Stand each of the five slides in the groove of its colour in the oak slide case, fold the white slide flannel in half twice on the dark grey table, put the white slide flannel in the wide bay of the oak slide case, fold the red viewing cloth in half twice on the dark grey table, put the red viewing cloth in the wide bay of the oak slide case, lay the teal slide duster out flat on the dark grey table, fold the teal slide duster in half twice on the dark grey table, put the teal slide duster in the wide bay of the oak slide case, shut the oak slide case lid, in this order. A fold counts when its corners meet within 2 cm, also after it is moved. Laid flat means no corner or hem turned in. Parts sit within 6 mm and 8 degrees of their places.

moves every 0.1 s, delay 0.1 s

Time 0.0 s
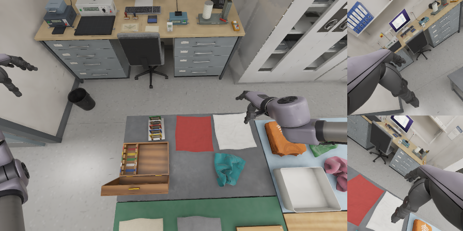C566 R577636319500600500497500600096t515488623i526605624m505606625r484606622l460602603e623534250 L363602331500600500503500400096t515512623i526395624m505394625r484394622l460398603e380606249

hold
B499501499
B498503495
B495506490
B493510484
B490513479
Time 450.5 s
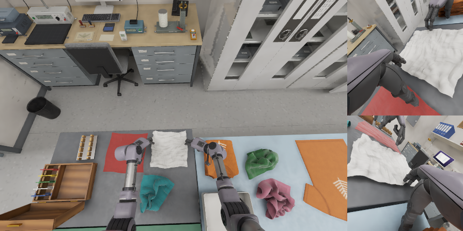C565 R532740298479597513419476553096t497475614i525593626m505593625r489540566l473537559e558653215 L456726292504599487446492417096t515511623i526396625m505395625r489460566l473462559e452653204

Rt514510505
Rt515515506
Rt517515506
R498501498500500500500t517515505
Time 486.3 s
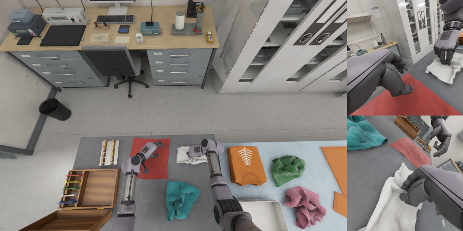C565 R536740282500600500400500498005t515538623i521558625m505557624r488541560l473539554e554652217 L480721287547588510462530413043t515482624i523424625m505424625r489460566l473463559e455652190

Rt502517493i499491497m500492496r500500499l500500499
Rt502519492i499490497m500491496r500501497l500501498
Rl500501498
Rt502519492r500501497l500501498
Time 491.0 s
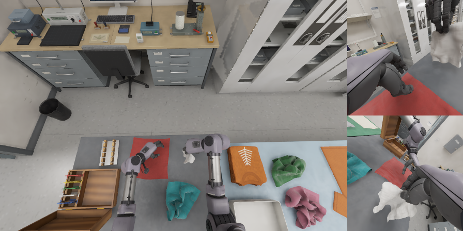C565 R525701282490599500401490498000t515542623i521555625m505553625r488543556l472540551e546652207 L480721287547588510462530413043t515482624i523424625m505424625r489460566l473463559e455652190

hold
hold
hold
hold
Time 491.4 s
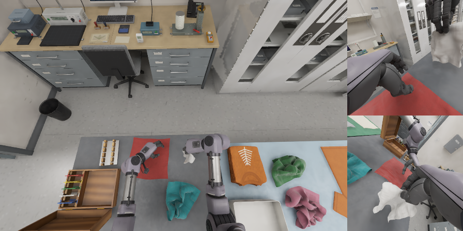C565 R525701282490599500401490498000t515542623i521555625m505553625r488543556l472540551e546652207 L480721287547588510462530413043t515482624i523424625m505424625r489460566l473463559e455652190

R502504500500500501500
R504508500
R506510500500500501500
R507510500500500502500
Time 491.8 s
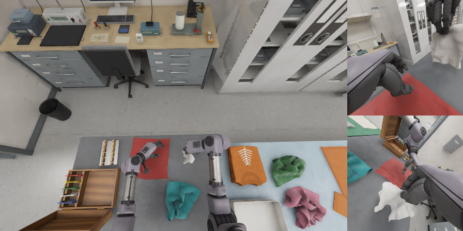C565 R526703282489599500401489498000t515542623i521555625m505553625r488543556l472540551e547652207 L480721287547588510462530413043t515482624i523424625m505424625r489460566l473463559e455652190

R508509500500500502500
R510508500501500502500
R511508500501500502500
R514509500500500502500
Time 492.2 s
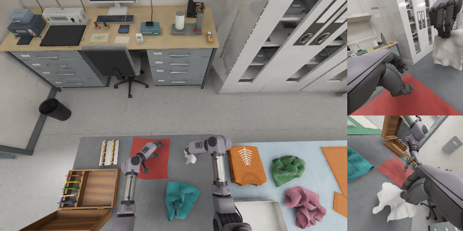C565 R529707282486599500401486498000t515542623i521555625m505553625r488543556l472540551e553653207 L480721287547588510462530413043t515482624i523424625m505424625r489460566l473463559e455652190

R515508501500500502500
R516507501500500502500
R516508500500500502500
R516509500500500502500
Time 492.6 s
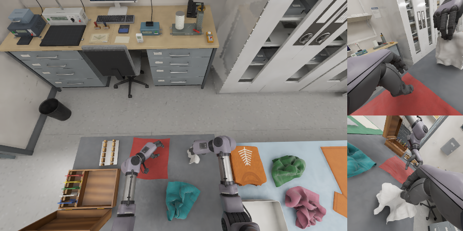C565 R535710282483599500401483497000t515542623i521555625m505553625r488543556l472540551e562653208 L480721287547588510462530413043t515482624i523424625m505424625r489460566l473463559e455652190

R516510500500500503500
R515511501500500503500
R515512501500500502500
R514512500500500502500
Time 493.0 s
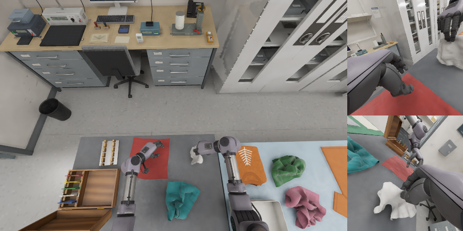C565 R542715282479598500402479498000t515542623i521555625m505553625r488543556l472540551e570652209 L480721287547588510462530413043t515482624i523424625m505424625r489460566l473463559e455652190

R514513500500500502500
R514513500500500502500
R514513501500500503500
R514514500500500503500
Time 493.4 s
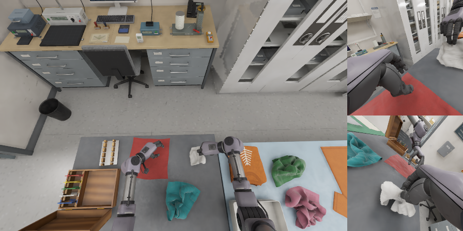C565 R548720282476597500403476498000t515542623i521555625m505553625r488543556l472540551e575651212 L480721287547588510462530413043t515482624i523424625m505424625r489460566l473463559e455652190

R514513500500500502500
R513512500500500502500
R513512501500500502500
R514512501500500502500
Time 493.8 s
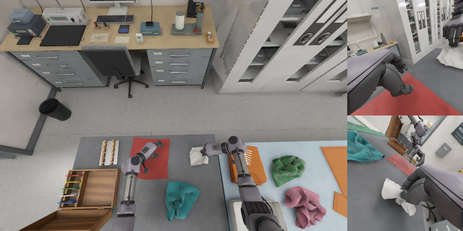C565 R554726282472596499404472497000t515542623i521555625m505553625r488543556l472540551e580650216 L480721287547588510462530413043t515482624i523424625m505424625r489460566l473463559e455652190

R513510501500500502500
R513509500500500502500
R512509500500500502500
R512508500
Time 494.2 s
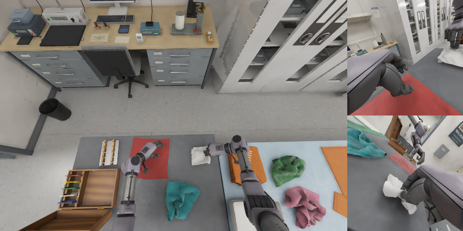C565 R560731283469595499405469498000t515542623i521555625m505553625r488543556l472540551e583648222 L480721287546588510462530413043t515482624i523424625m505424625r489460566l473463559e455652190

R511507500500500501500
R511507500500500502500
R510506500
R508505501
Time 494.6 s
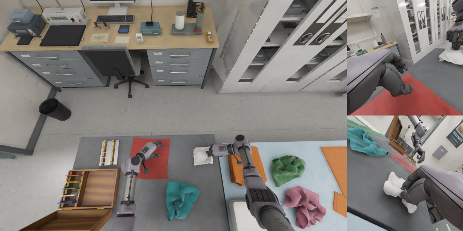C565 R564734283467594499406467498000t515542623i521555625m505553625r488543556l472540551e584647228 L480721287547588510462530413043t515482624i523424625m505424625r489460566l473463559e455652190

R504503500500500500500
hold
hold
R496496500500500502500
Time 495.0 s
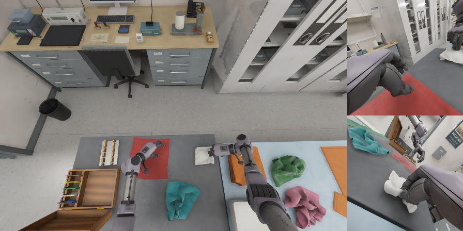C565 R567735283466594500406466497000t515542623i521555625m505553625r488543556l472540551e585645231 L480721287547588510462530413043t515482624i523424625m505424625r489460566l473463559e455652190

R491491500500500505500
R488487499500500506500
R486486499500500506500
R484484500499500507500
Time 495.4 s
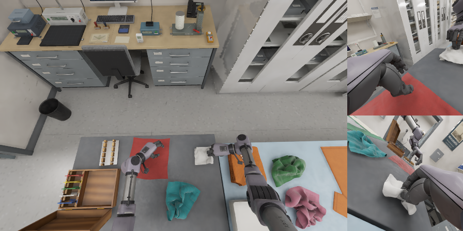C565 R563732283461592499408461497000t515542623i521555625m505553625r488543556l472540551e585646229 L480721287547588510462530413043t515482624i523424625m505424625r489460566l473463559e455652190

R483483500499500508500
R483483500500500508500
R482483499500500508500
R480481499500500509500
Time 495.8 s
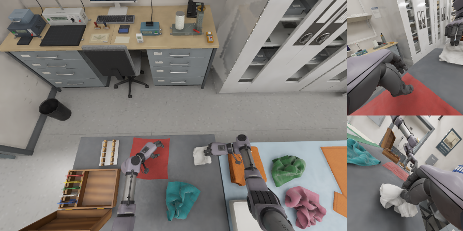C565 R556725283452588499413452498000t515542623i521555625m505553625r488543556l472540551e585647224 L480721287547588510462530413043t515482624i523424625m505424625r489460566l473463559e455652190

R479480499500500510500
R480480499500500510500
R479480500500500509500
R479481500499500509500
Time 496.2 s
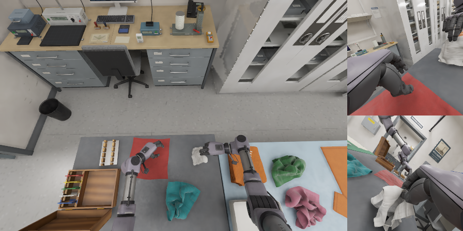C565 R547716282440580499420440498000t515542623i521555625m505553625r488543556l472540551e584648221 L480721287547588510462530413043t515482624i523424625m505424625r489460566l473463559e455652190

R478482499499500510500
R479484499500500509500
R479487499500500508500
R479490500500500508500
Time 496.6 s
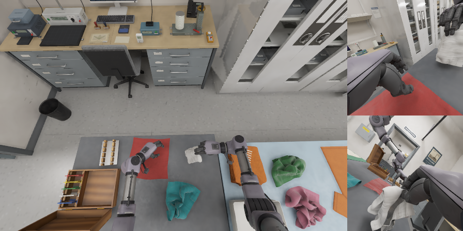C565 R537708282430572498428430498000t515542623i521555625m505553625r488543556l472540551e582649218 L480721287547588510462530413043t515482624i523424625m505424625r489460566l473463559e455652190

R478492500500500508500
R479494500500500508500
R480495499500500507500
R481496500500500506500
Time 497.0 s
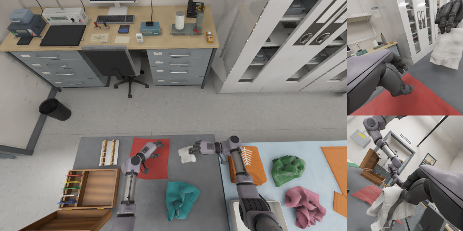C565 R527704282422563498437422498000t515542623i521555625m505553625r488543556l472540551e577650219 L480721287546588510462530413043t515482624i523424625m505424625r489460566l473463559e455652190

R484498500500500505500
R491499500
hold
hold
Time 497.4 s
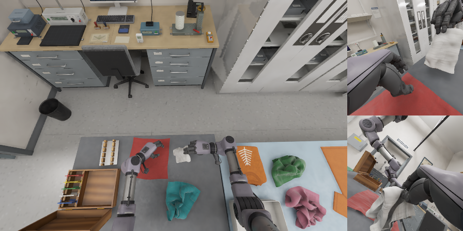C565 R521702282418558498442418498000t515542623i521555625m505553625r488543556l472540551e573651220 L480721287546588510462530413043t515482624i523424625m505424625r489460566l473463559e455652190

hold
hold
hold
hold
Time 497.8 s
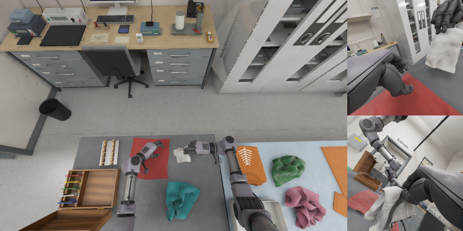C565 R521702282418558498442418498000t515542623i521555625m505553625r488543556l472540551e573651219 L480721287547588510462530413043t515482624i523424625m505424625r489460566l473463559e455652190

hold
hold
hold
hold
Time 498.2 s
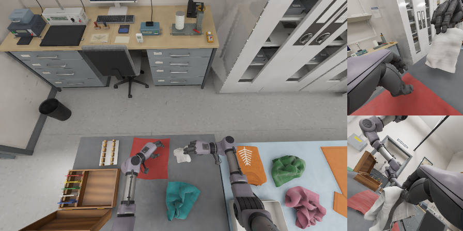C565 R521702282418558498442418498000t515542623i521555625m505553625r488543556l472540551e573651219 L480721287547588510462530413043t515482624i523424625m505424625r489460566l473463559e455652190

hold
hold
R500500499
R500501495
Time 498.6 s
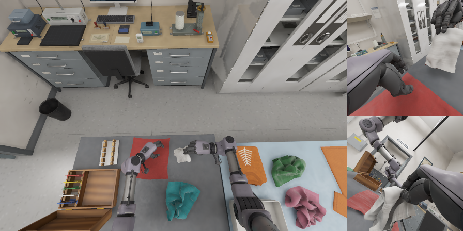C565 R521702282418558498442418498000t515542623i521555625m505553625r488543556l472540551e573651219 L480721287547588510462530413043t515482624i523424625m505424625r489460566l473463559e455652190

R501503490
R501504487
R501504485
R501504486
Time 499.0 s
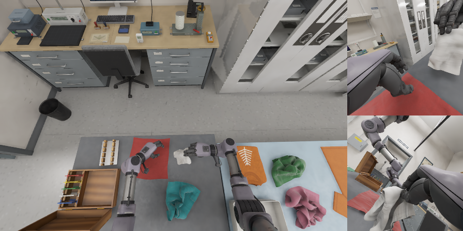C565 R521703278418558498442418498000t515542623i521555625m505553625r488543556l472540551e573651216 L480721287547588510462530413043t515482624i523424625m505424625r489460566l473463559e455652190

R502504488
R504505494
R505507498
R507508500500499499500
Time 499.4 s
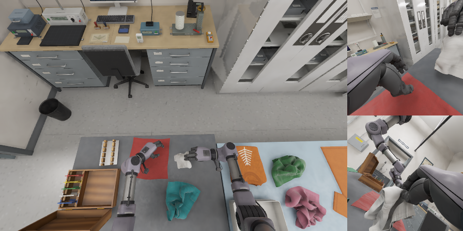C565 R522705273418558498442418498000t515542623i521555625m505553625r488543556l472540551e574652213 L480721287547588510462530413043t515482624i523424625m505424625r489460566l473463559e455652190

R508509500
R510509501500500498500
R511509501
R513509500
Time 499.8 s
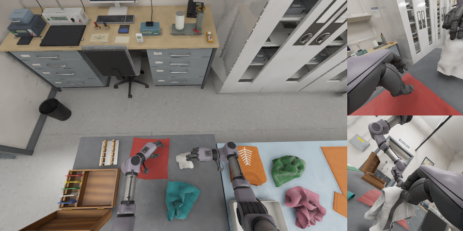C565 R525709273419559498441419498000t515542623i521555625m505553625r488543556l472540551e575651216 L480721287546588510462530413043t515482624i523424625m505424625r489460566l473463559e455652190

R514509501500500499500
R514510501500500498500
R513511500500500497500
R513511500500500496500
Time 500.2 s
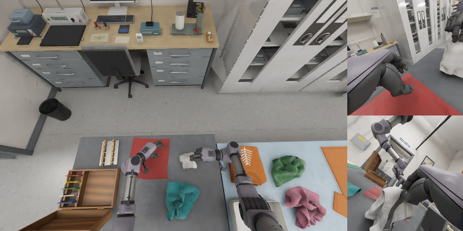C565 R531713273420560498440420498000t515542623i521555625m505553625r488543556l472540551e578650220 L480721287547588510462530413043t515482624i523424625m505424625r489460566l473463559e455652190

R514511500500500495500
R514512501500500494500
R513512501500500493500
R512512500500500492500
